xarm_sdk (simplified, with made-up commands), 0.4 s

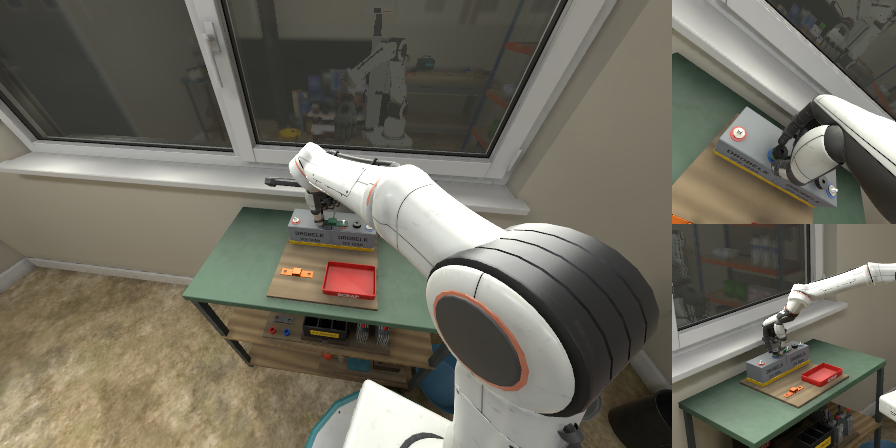R 516 477 142, 0 0 -100, 96 30 0, 16, tips 18 41 177, 25 93 179, 9 64 115, -15 57 103, -31 56 92. Camera 16 192 644, 66 30 -69, 41 -91 0
arm.set_servo_cartesian([515.7, 477.1, 141.5, -179.9, 0.0, 107.2])
arm.set_gripper_position(102)
arm.move_thumb(18.0, 40.8, 177.3)
arm.move_index(24.7, 92.8, 178.7)
arm.move_middle(8.8, 64.2, 114.5)
arm.move_ring(-14.5, 57.4, 102.6)
arm.move_little(-30.9, 55.9, 91.9)

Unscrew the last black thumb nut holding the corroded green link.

arm.set_servo_cartesian([515.6, 477.2, 141.7, -180.0, -0.1, 107.3])
arm.set_gripper_position(0)
arm.move_thumb(20.7, 61.6, 172.7)
arm.move_index(24.8, 71.5, 173.6)
arm.move_middle(8.7, 64.3, 114.1)
arm.move_ring(-14.6, 57.5, 101.8)
arm.move_little(-30.8, 56.0, 92.0)
